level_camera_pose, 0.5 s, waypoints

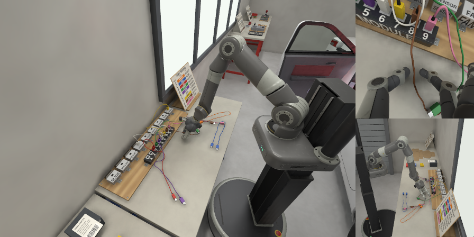R 40 920 903, -40 90 16, 16 -10 98, 23, tips 0 -24 176, 30 124 157, 0 22 178, -30 125 157. Base. Camera 951, 0 65 76, 100 1 0
R510730476460590516516490598023t500500500i500500500m500500500r500500500 B500500500

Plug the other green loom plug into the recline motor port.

R510730476460590516516490598007t500507500m500491500r500501500
